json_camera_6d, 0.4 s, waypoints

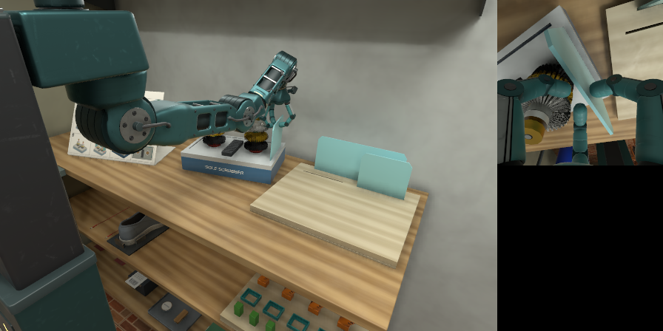R 97 -143 1120, 0 88 47, 19 46 -87, 27, tips 0 -22 137, 19 11 137, -19 11 137. Base. Camera 1366, 0 -89 -45
{"arm": {"position": [0.097, -0.143, 1.120], "rotation": [0.982, -0.084, 0.166, 0.186, 0.461, -0.867], "gripper": 0.027, "thumb": [0.000, -0.022, 0.137], "index": [0.019, 0.011, 0.137], "middle": [-0.019, 0.011, 0.137]}, "base": [0.000, 0.000, 0.000]}

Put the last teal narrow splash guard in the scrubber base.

{"arm": {"position": [0.097, -0.143, 1.121], "rotation": [0.983, -0.084, 0.166, 0.186, 0.462, -0.867], "gripper": 0.023, "thumb": [0.000, -0.019, 0.137], "index": [0.016, 0.009, 0.137], "middle": [-0.016, 0.009, 0.137]}, "base": [0.000, 0.000, 0.000]}
